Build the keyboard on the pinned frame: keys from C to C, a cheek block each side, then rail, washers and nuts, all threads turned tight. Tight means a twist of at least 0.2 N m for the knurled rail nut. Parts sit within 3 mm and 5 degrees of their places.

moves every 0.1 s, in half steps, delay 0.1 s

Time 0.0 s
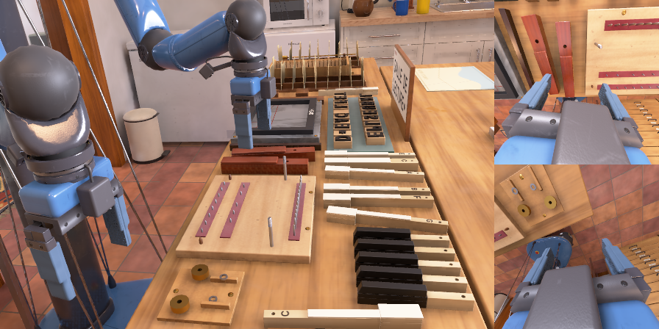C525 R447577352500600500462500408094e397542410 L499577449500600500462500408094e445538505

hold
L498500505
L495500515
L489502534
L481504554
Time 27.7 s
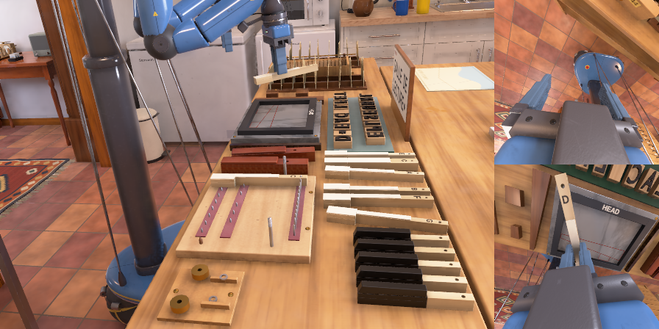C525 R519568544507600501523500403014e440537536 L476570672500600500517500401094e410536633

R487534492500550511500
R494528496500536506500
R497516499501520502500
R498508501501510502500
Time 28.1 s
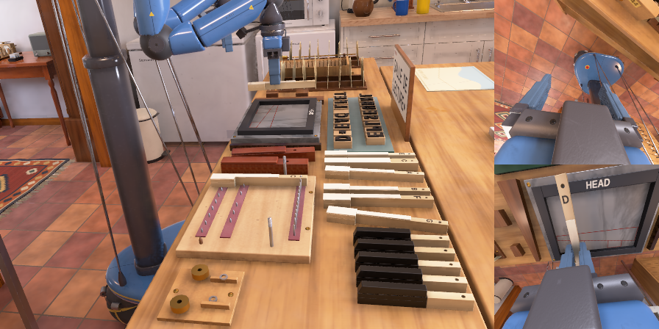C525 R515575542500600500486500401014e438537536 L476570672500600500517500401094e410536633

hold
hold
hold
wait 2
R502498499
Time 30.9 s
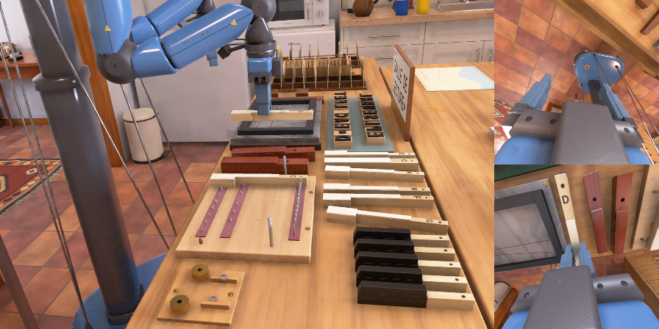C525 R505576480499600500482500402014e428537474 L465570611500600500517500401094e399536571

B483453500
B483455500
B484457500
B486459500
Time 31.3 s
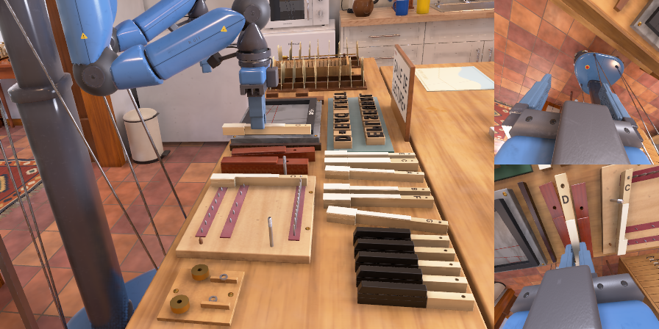C525 R501576458499600500482500402014e424537452 L461570589500600500517500401094e395536550

B487462501
B488465501
B488469500
B490473500
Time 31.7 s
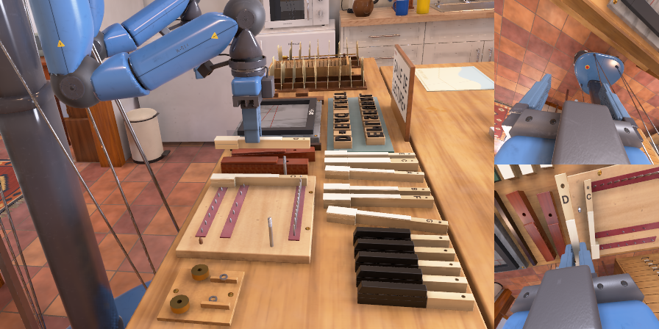C525 R498576441499600500483500402014e421537434 L458570571500600500517500402094e392536532

B491477500
B493481500
B495485500
B497490500
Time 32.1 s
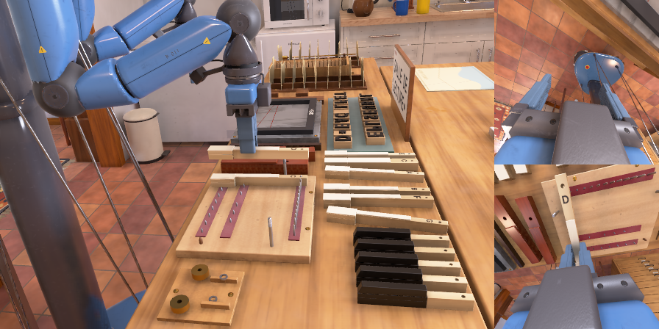C525 R496576429499600500483500402014e419537423 L455570560500600500517500402094e390536521

B498495500
hold
hold
hold
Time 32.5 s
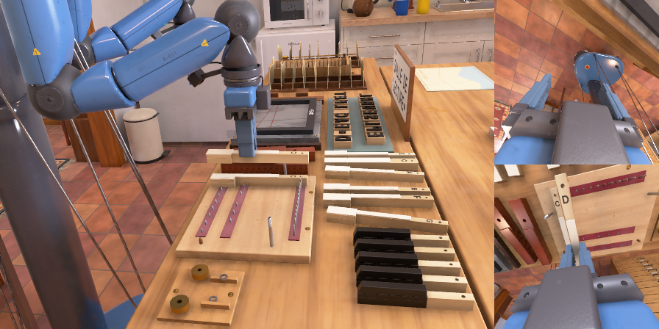C525 R495576426499600500483500402014e419537420 L455570557500600500517500402094e390536518

hold
hold
hold
R499508498
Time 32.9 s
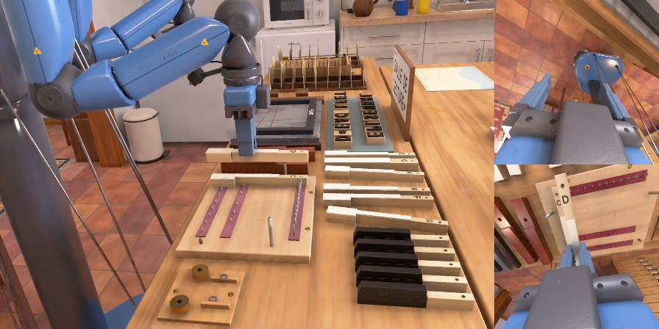C525 R495576427499600500483500402014e419537421 L455570558500600500517500402094e390536518

R497516497
R494528496
R492536496
R495530498
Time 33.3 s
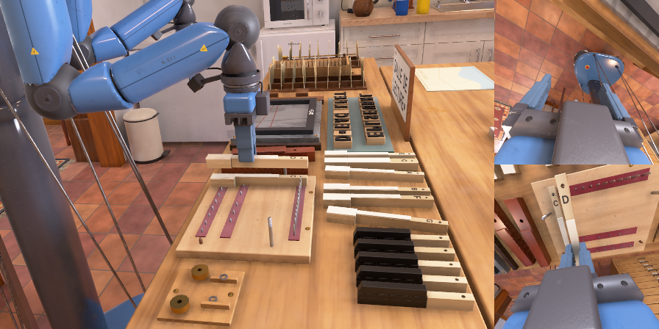C525 R495579426499600500483500402014e417537420 L455570557500600500517500402094e390536518

R499520498500502500500
R500510500
R500504500
R500500500
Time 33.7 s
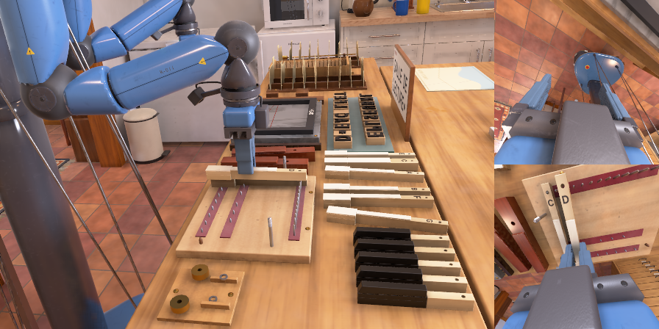C525 R494584426499600500482500402014e416537420 L455570557500600500517500402094e390536518

hold
hold
R500502500499500498500
R500508500
R498512501
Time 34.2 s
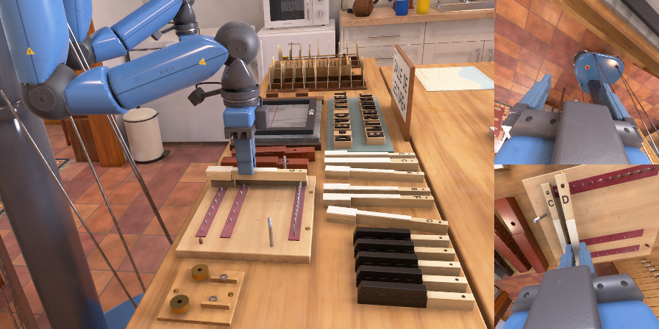C525 R494585426499600500482500402014e416537420 L455570557500600500517500402094e390536518

R498512501
R500516500
R500520500
R500518500
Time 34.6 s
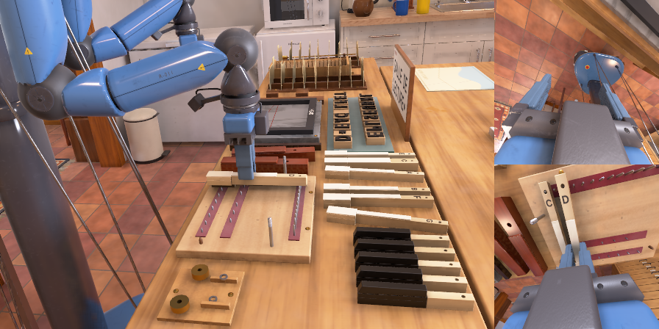C525 R494588426499600500482500402014e415537420 L455570557500600500517500402094e390536518

R500516500
R500510500
hold
hold
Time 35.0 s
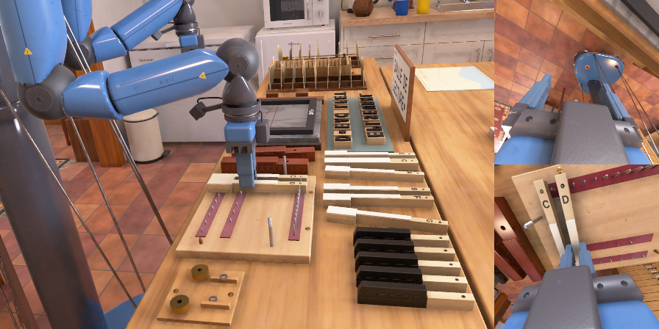C525 R494591426500600500482500402014e415537420 L455570557500600500517500402094e390536518

R500500500500498500510
R500500500500498500505
hold
hold
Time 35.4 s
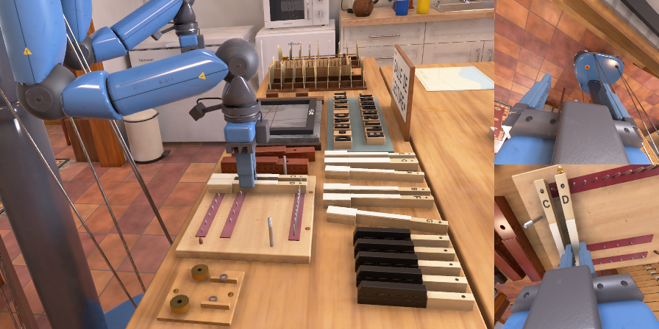C525 R494591426500600500483500402017e415537420 L455570557500600500517500402094e390536518

R500498500
R500490500
R500478500
R508460504
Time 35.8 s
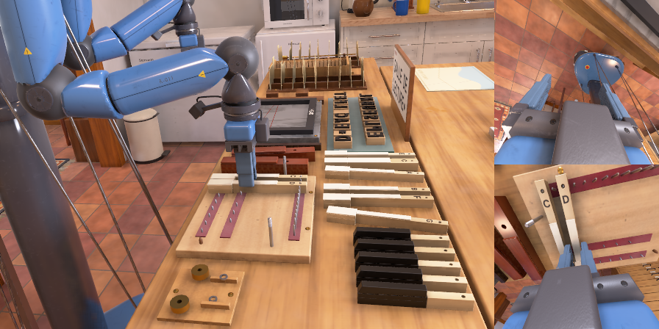C525 R494590426500600500483500402019e415537420 L455570557500600500517500402094e390536518

R519450510
R540456522
R561470533
R578486540
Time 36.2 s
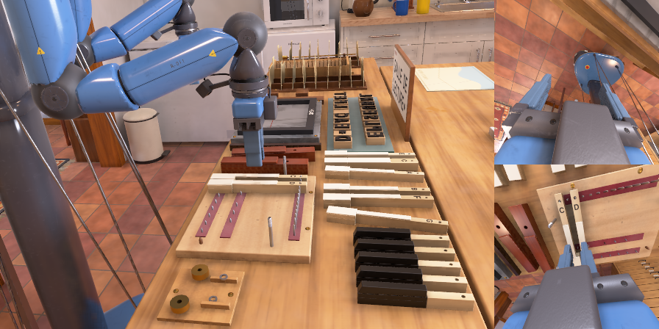C525 R500581429500600500483500402019e421537421 L455570557500600500517500402094e390536518

R586496545
R590500550
R592500550
R592498550
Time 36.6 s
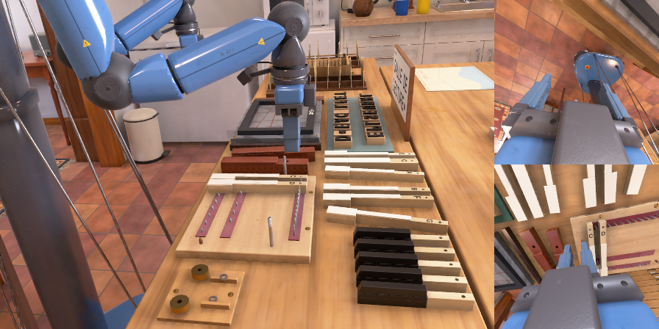C525 R520580439499600500483500402019e440536424 L455570557500600500517500402094e390536518

R590498548
R590498548
R587500547502502499500
R581506543
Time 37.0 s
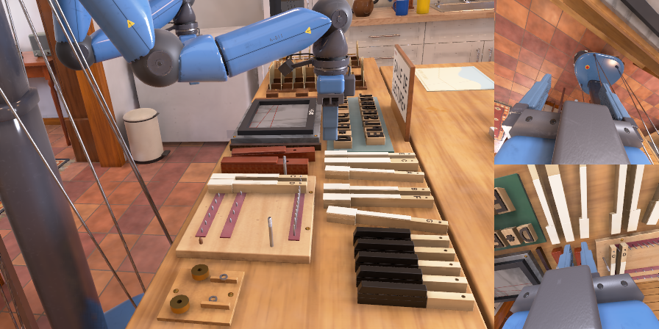C525 R540580450499600500482500402019e461529430 L455570557500600500517500402094e390536518

R574514539
R558530530
R539540520
R521536512
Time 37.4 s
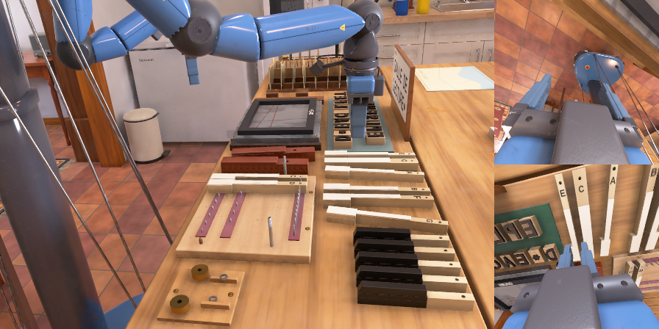C525 R554585457499600500482500402019e477518436 L455570557500600500517500402094e390536518

R508526504
hold
hold
R497500499
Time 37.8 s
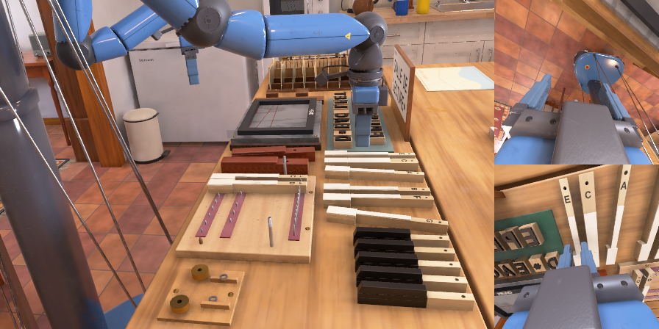C525 R556589458499600500482500402019e481515437 L455570557500600500517500402094e390536518

hold
R500500500
hold
R500504500
R500514500
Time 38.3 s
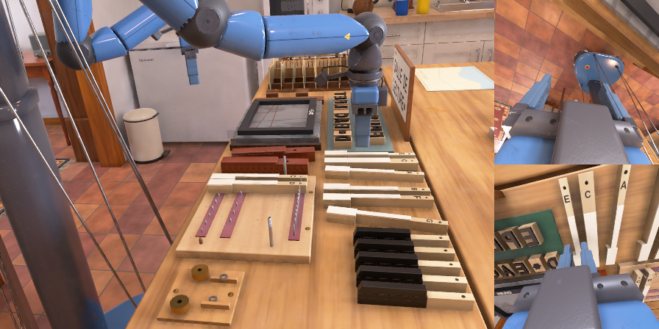C525 R556589458499600500482500402019e481515437 L455570557500600500517500402094e390536518

R500522500
R500526500
R500526500
R500520500
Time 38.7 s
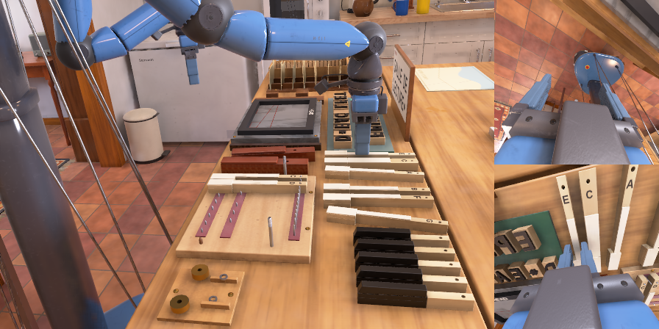C525 R556595458499600500482500402019e482514437 L455570557500600500517500402094e390536518

R500512500
R500506500499500498500
hold
hold
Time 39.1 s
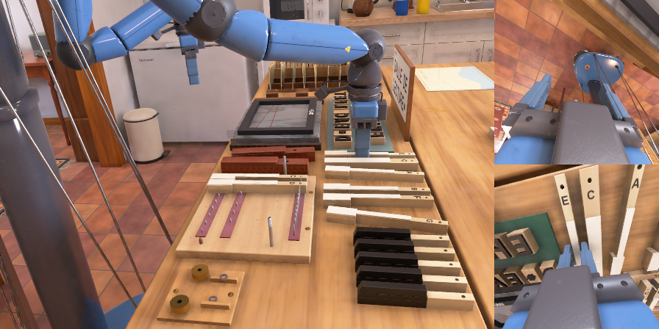C525 R556597458500600500482500402019e483513438 L455570557500600500517500402094e390536518

R500498500500500500490
hold
hold
hold
hold
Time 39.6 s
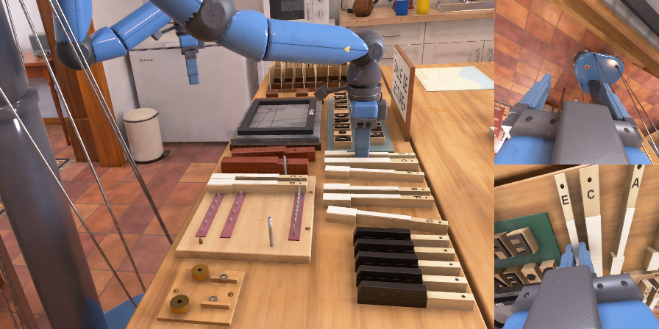C525 R556597458500600500482500402012e483513438 L455570557500600500517500402094e390536518

R500500500500500500496
R500494500
R498484501
R498468501
R500450500
R494434496
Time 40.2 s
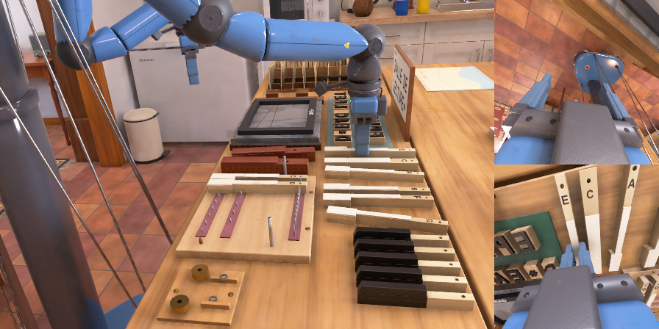C525 R556593458500600500482500402012e482514437 L455570557500600500517500402094e390536518

R483424489
R462436478
R442462462
R423484451
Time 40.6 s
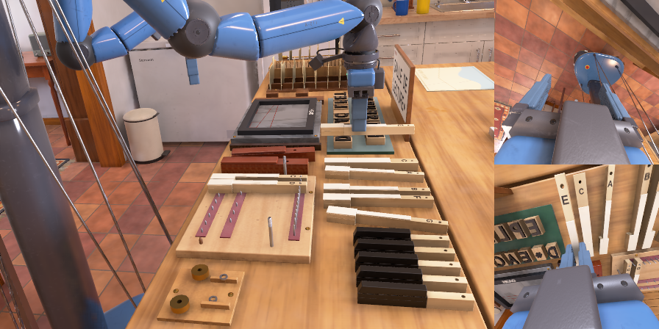C525 R552579456500600500482500402012e475520435 L455570557500600500517500402094e390536518

R414496444
R409500441
R409502441
R409502441499500503500
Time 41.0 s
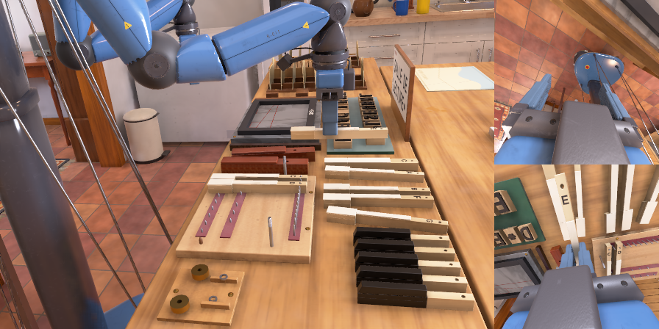C525 R534576445501600500482500402012e457531428 L455570557500600500517500402094e390536518

R409502441
R409502443
R409502441
R412502445
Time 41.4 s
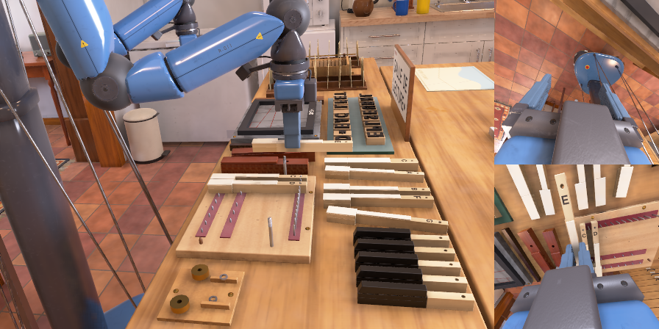C525 R514576432500600500482500402012e437536423 L455570557500600500517500402094e390536518

R418504449
R431516457
R451536469
R472542482
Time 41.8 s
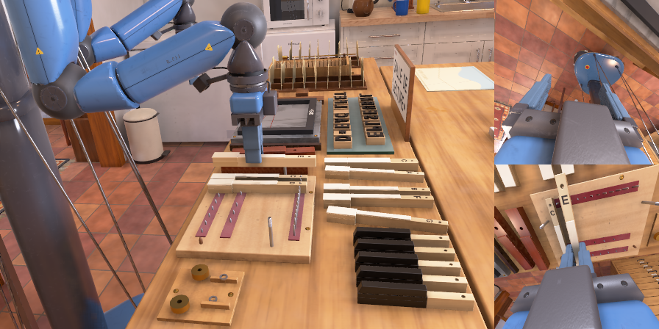C525 R497578422500600500482500402012e419537421 L455570557500600500517500402094e390536518

R488534491
R497520497
hold
hold
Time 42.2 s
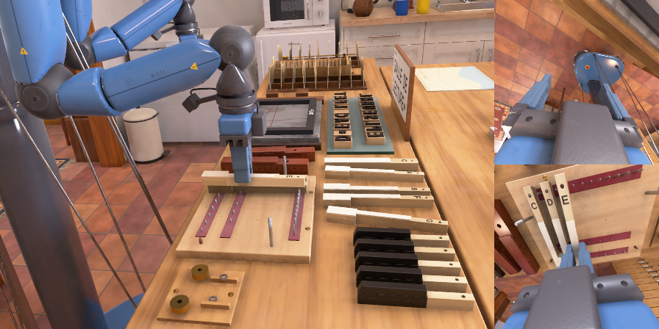C525 R493585419499600500482500402012e414537421 L455570557500600500517500402094e390536518

hold
R503504501
R503508501
R502510499
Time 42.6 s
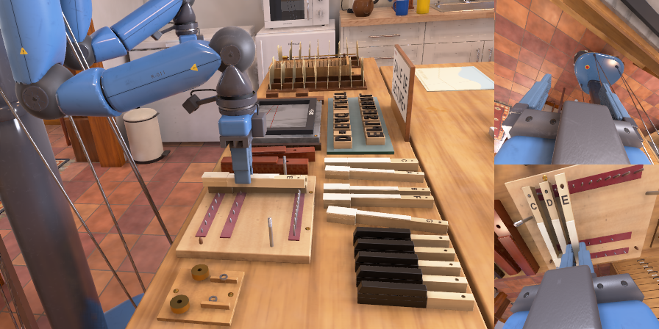C525 R493586419499600500482500402012e414537421 L455570557500600500517500402094e390536518

R500512500
R500516500
R500520500
R500518500
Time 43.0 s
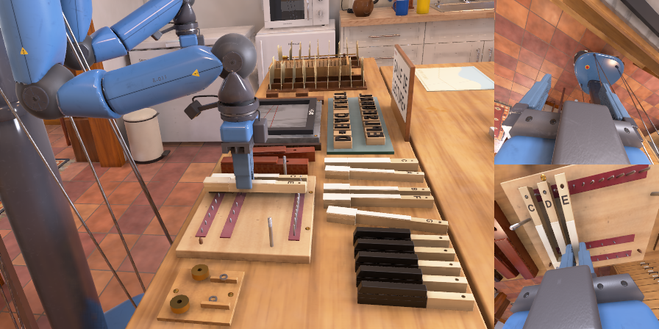C525 R493589419499600500482500402012e414537421 L455570557500600500517500402094e390536518

R500516500
R500510500
hold
hold
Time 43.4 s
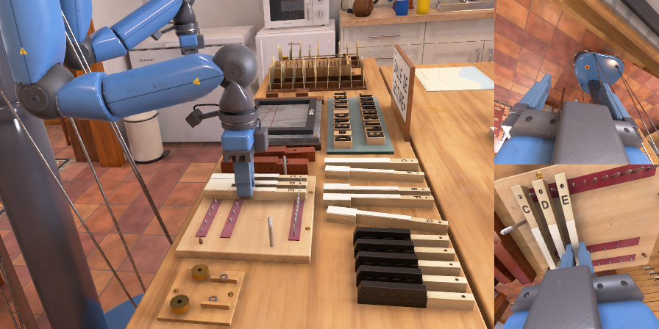C525 R493592419499600500482500402012e413537421 L455570557500600500517500402094e390536518

R500500500502500499510
R500500500502500499505
hold
hold
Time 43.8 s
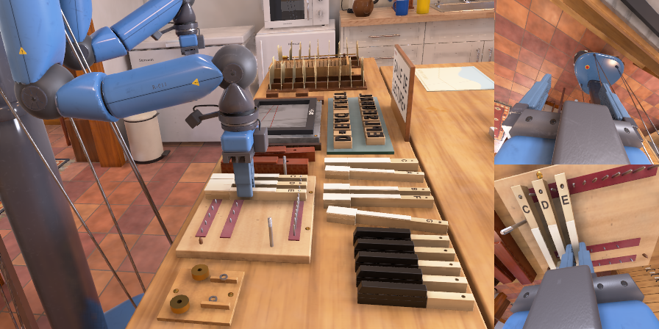C525 R493592419500600501482501402014e413537421 L455570557500600500517500402094e390536518

hold
hold
R500498500
R500490500
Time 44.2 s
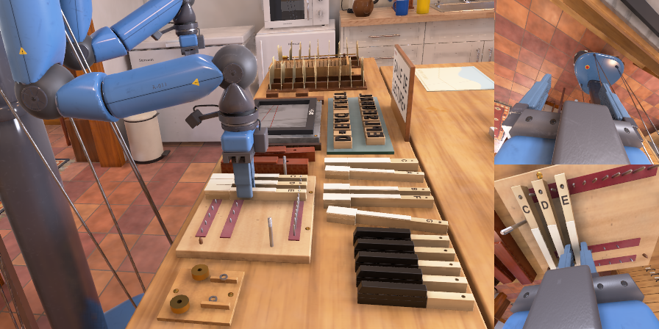C525 R493592419500600501482501402017e413537421 L455570557500600500517500402094e390536518

R500478500
R504462499
R515450499498500501505
R539452497
